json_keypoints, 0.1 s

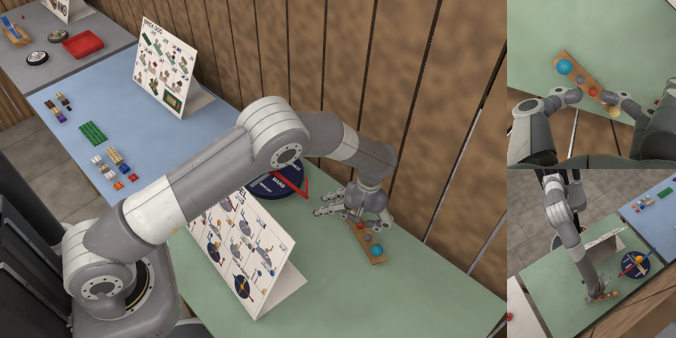R 690 102 864, -1 1 -100, -68 73 1, 28, tips 0 -27 158, 30 125 157, 0 25 160, -30 124 157. Base. Camera 267 -456 1881, 15 65 -75, 94 -32 -9
{"arm": {"points": [691.5, 101.3, 983.6, 706.3, 84.7, 863.2, 673.8, 119.9, 863.9], "thumb": [0.0, -26.6, 157.8], "index": [30.3, 124.7, 157.0], "middle": [0.0, 24.6, 160.2], "ring": [-30.3, 124.3, 157.3]}, "base": [0.0, 0.0, 0.000]}

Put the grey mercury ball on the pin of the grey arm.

{"arm": {"points": [709.2, 93.3, 956.4, 729.1, 81.7, 836.3, 687.9, 105.7, 836.6], "thumb": [0.0, -26.6, 158.3], "index": [30.3, 124.1, 157.9], "middle": [0.0, 23.7, 160.6], "ring": [-30.3, 125.1, 156.4]}}
